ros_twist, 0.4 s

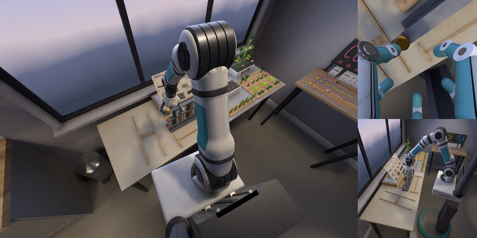R 516 -18 308, 0 0 -100, -98 -18 0, 90, tips 0 -54 147, 50 -16 146, 31 43 147, -31 42 147, -50 -16 147. Base. Camera 7 158 1015, 50 -22 -83, -41 -91 0

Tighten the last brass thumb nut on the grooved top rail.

twist: {linear: {x: -0.152, y: -0.024, z: 0.079}, angular: {x: 0.00, y: 0.00, z: 0.00}}
gripper: {position: 0.125}
thumb: {thumb_x: 0.000, thumb_y: -0.035, thumb_z: 0.000}
index: {index_x: 0.033, index_y: -0.012, index_z: 0.000}
middle: {middle_x: 0.021, middle_y: 0.028, middle_z: 0.000}
ring: {ring_x: -0.020, ring_y: 0.029, ring_z: 0.000}
little: {little_x: -0.033, little_y: -0.012, little_z: 0.000}
cmd_vel: {linear: {x: 0.000, y: 0.000}, angular: {z: 0.000}}
